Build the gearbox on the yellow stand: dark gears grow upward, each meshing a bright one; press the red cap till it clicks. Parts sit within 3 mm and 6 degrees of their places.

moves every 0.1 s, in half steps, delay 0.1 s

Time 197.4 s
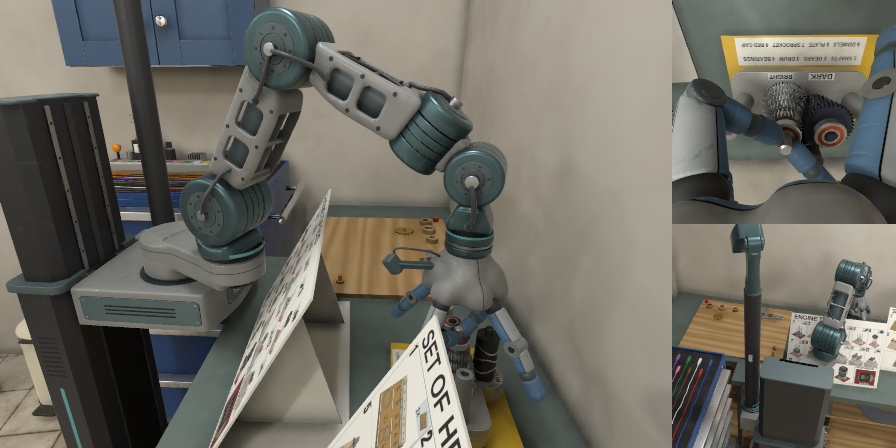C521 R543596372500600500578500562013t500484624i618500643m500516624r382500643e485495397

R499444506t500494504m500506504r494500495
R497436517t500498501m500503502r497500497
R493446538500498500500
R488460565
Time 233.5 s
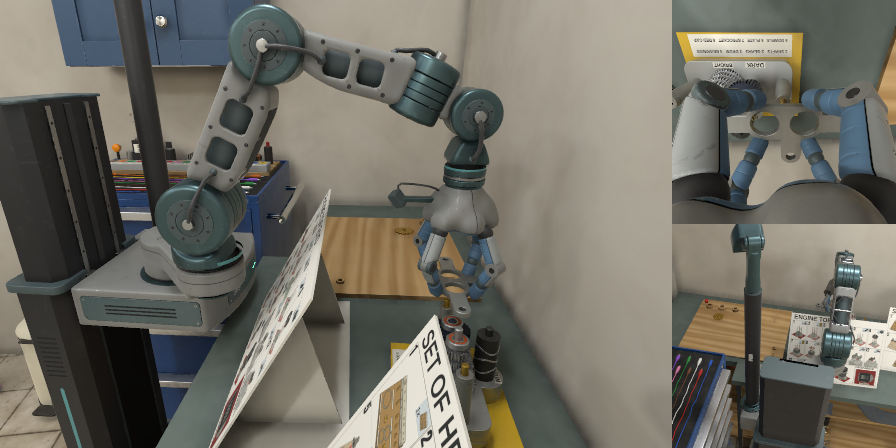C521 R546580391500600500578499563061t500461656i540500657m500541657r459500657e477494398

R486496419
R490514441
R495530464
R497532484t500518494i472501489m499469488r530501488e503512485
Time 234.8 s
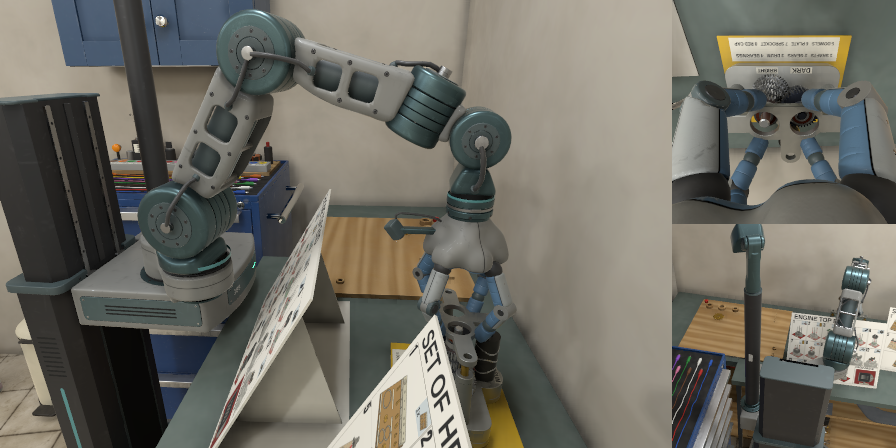C521 R544586378500600500578500562061t500461656i540500657m500541657r459500657e477497392

R500508500i472501489m498469488r530501488
R498510500i472502489m498469488r530501488
R498512500i472502489m498469488r530502488
R500516500i472502489m498469488r530502488
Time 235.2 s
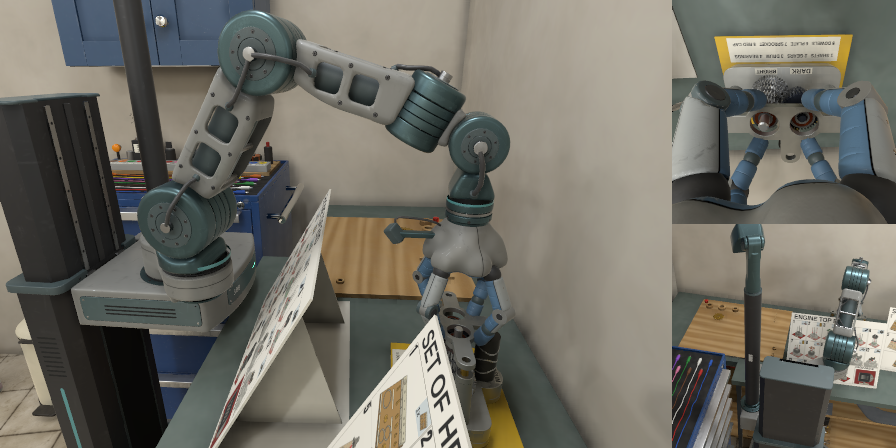C521 R544588378501600500579500562061t500461656i539500657m500541657r459500657e478497392

R500520500i472502489m498469488r530502488
R500520500i473502489m498469488r530502488
R500514502i473502490m498469488r530502488
R500514502i473502490m498469488r530502488
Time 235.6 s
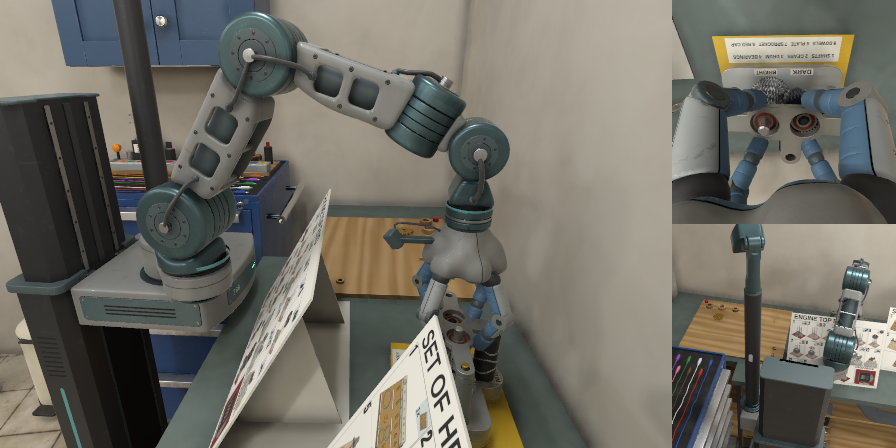C521 R544589377501600501579499562061t500461656i539500656m500541657r459500657e478497391

Ri473502490m498469488r530502488
Ri473502490m498469488r530502488
Ri473502490m498469488r530502488
R501510504i473502490m497469488r530502488
R501502504i473502490m497469488r530502488
R501492504i473502490m497469488r530502488
R501482504i473502490m497469487r531502487
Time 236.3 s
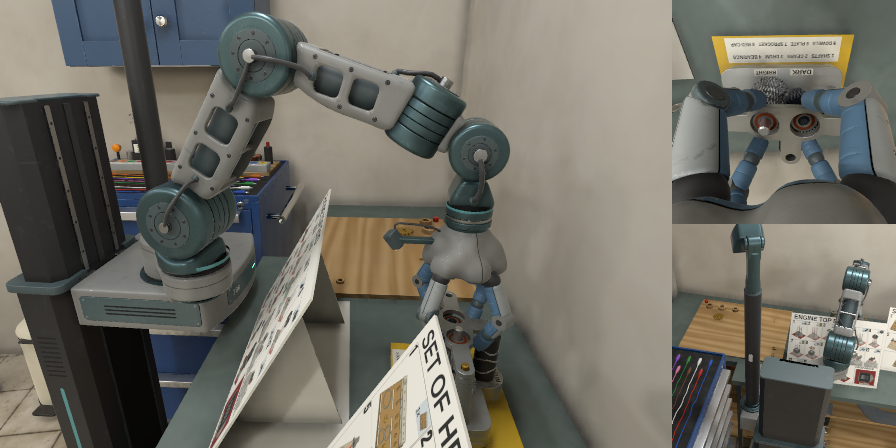C521 R544589377500600501579499562061t500461656i539500656m500541657r459500657e478497391

R500478502i473502490m497469488r530502488
R500484502i473502490m497469488r530502488
Ri473502490m497469488r530502488
Ri473502490m497469488r531502488
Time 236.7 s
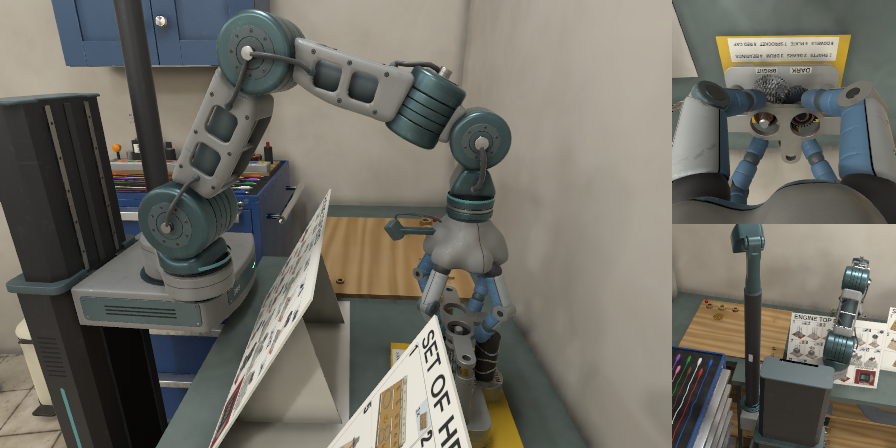C521 R544586378500600500579500562061t500461656i539500656m500542657r459500657e477496392

Ri473502490m497469488r531502488
Rt500517495i473502490m497469488r530502488
R500504498500498500500i473502490m497469488r530502488
R500508498i473502490m497469488r531502488
R498510498i473502490m497469487r531502487
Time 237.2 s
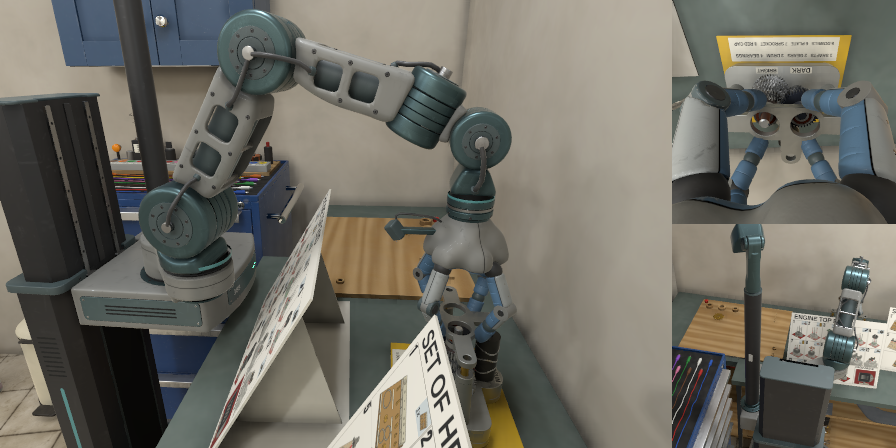C521 R544587377500600500578500563061t500461657i539500656m500542657r459500657e478497392

R498510498i473502490m497469487r531502487
R500512500i473502490m497469487r531502487
R500512500i473502490m497469488r530502488
R500512500i473502490m497469487r530502488
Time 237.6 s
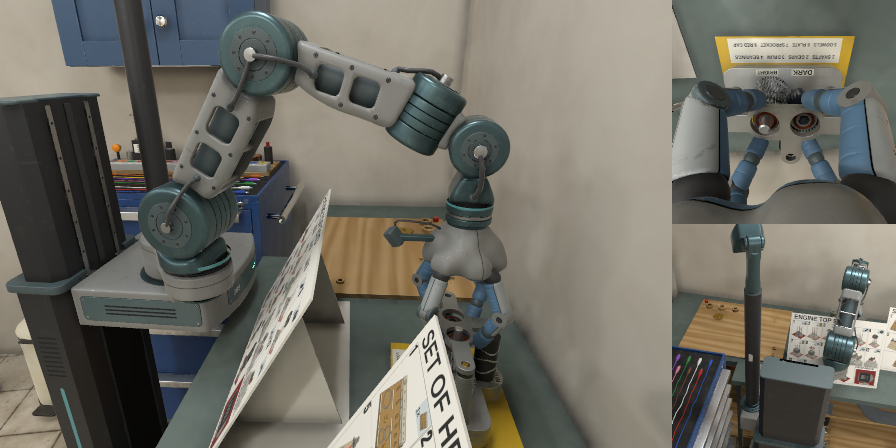C521 R544589377500600500578500562062t500461657i539500657m500541657r459500657e478497392

R500512500i474502490m497469487r531502487
R500514500i474502490m497469487r531502487
R500514500i474502490m497469488r531502487
Ri474502490m497469488r530502488
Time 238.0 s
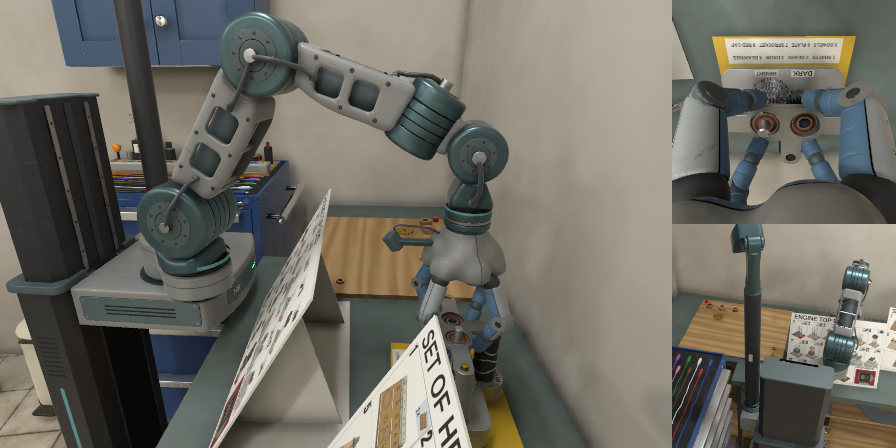C521 R544591377500600500578500562062t500461657i539500657m500541657r459500656e479498391

R500504500i473502490m497469488r530502488
R500504500502498500500i473502490m497469487r530502488
Ri473502490m497469487r530502488
Ri473503490m497469487r530502488
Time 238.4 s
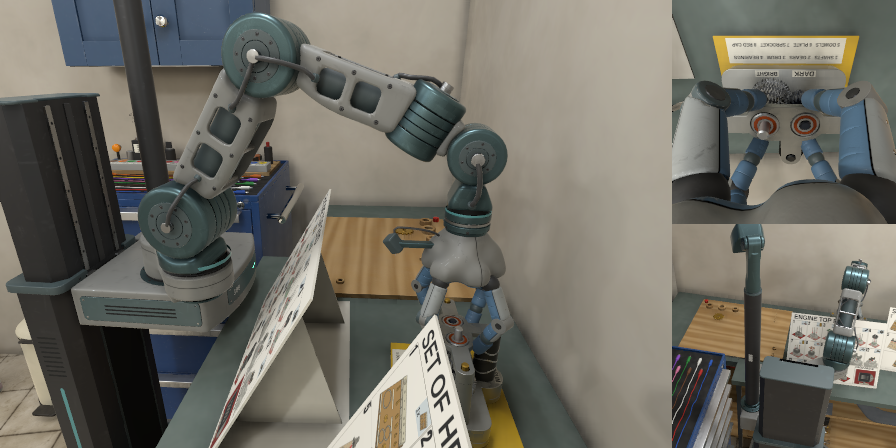C521 R544591377500600499578501563062t500461657i539500657m500542657r459500656e479497392

Rt500513496i480502493m497476492r523502492
R500502500t500504499i493501498m499492498r508501498
R500500500t500499500i501500500m500501500r499500500
R500494500t500497500i503500500m500503500r497500500
R500486500t500497500i503500500m500503500r497500500
R501470504
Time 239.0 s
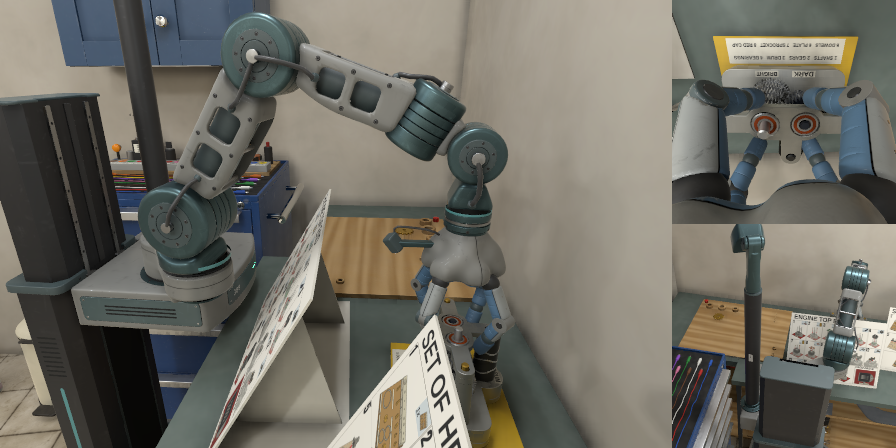C521 R544590377500600500578500563069t500458657i542500657m500545657r456500657e478497392

R502458512t500499500
R503464524t500498500i502500500m500499500
R503474534i502500500m500499500
R502486532t500498501i502500500m500500501r500500501
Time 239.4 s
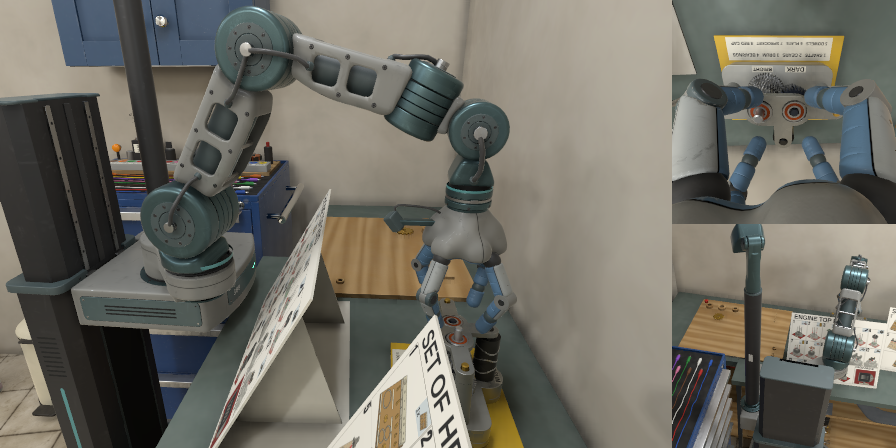C521 R544582382500600500578500563071t500456657i544500657m500545657r455500657e476495394

R500492522m500501500r499500501
hold
Rt500499500i501500500
R500500500
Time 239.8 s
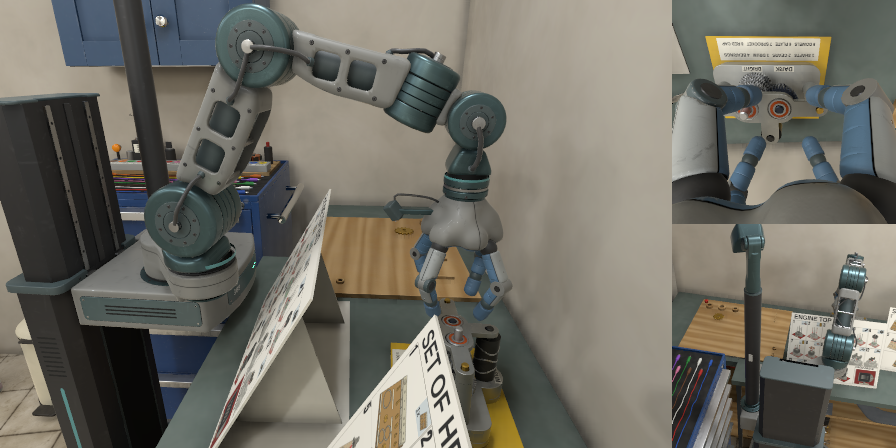C521 R544581385500600500578500563073t500454657i546500657m500546657r454500658e476495395

hold
R500500502t500506500i495500500m500494500r506500500
R503500514t500512500i489500500m500488500r512500500
R506498529t500512500i489500500m500488500r512500500
R510496551t500512500i489500500m500488500r512500500
R514494569500498500500t500512500i489500500m500488500r512500500
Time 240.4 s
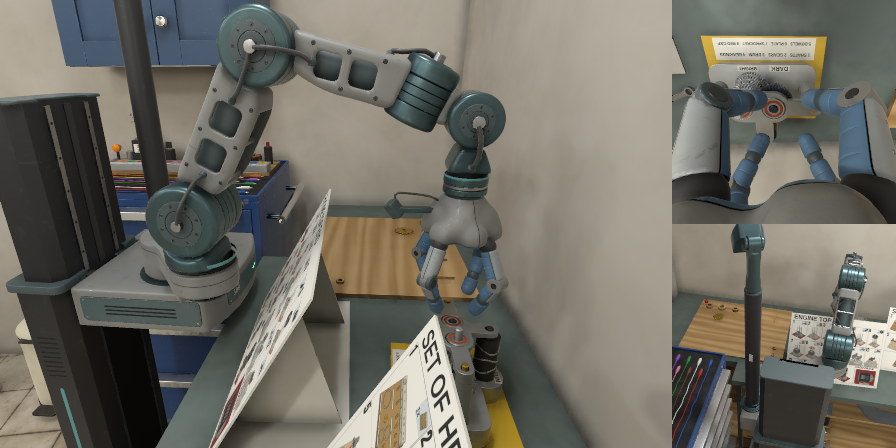C521 R545581389500600500578500563051t500465658i536500657m500536657r464500658e477494398

R519494588500496500500t500512500i489500500m500488500r512500500
R522496604500494500500t500505500i489500500m500490500r507500500
R522498610500492500500t500505500i496500500m500495500r506500500
R522502610500490500500i496500500m500496500r504500500
